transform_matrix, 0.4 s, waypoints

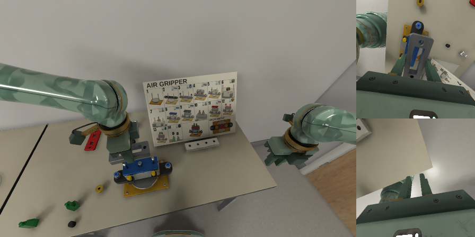R 339 -321 142, 0 0 -100, 1 -100 0, 23. L 347 150 201, 0 0 -100, 97 26 0, 48. Base. Head 0 48. Camera 132 0 591, 67 0 -74, 0 -100 0
right matrix: 1.000 0.007 0.002 0.339 0.007 -1.000 -0.001 -0.321 0.002 0.001 -1.000 0.142; gripper: 0.023
left matrix: -0.255 0.967 0.001 0.347 0.967 0.255 0.002 0.150 0.002 0.001 -1.000 0.201; gripper: 0.048
base: 0.000 0.000 0.000
head: -0.001 0.837

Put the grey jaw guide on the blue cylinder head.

right matrix: 1.000 0.005 0.001 0.338 0.005 -1.000 0.003 -0.321 0.001 -0.002 -1.000 0.142
left matrix: -0.205 0.979 0.001 0.338 0.979 0.205 -0.001 0.131 -0.001 0.000 -1.000 0.183; gripper: 0.038
base: 0.000 0.000 -0.001
